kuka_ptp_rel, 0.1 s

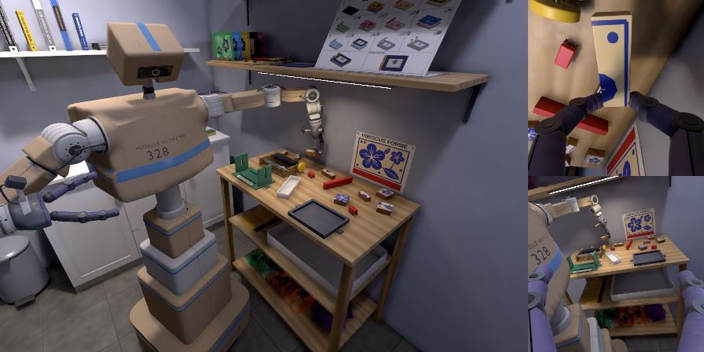R joints -9 57 53 115 -84 60 156, 263 -319 336, 20 98 -7, 95 -21 -24, 126, tips 0 -74 146, 0 74 147. L joints 101 68 -102 35 -78 12 -28, 376 690 119, 24 1 -97, -6 100 0, 20, tips 0 19 145, 0 -18 146. Torso joints 502. Base. Camera 850 -507 634, -51 72 -46, 82 57 -1

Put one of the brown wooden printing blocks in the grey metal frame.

L: PTP_REL {A1 -0.19, A2 -0.18, A3 0.27, A4 0.26, A5 0.06, A6 -0.23, A7 0.69}
L: GRIP(5.7)
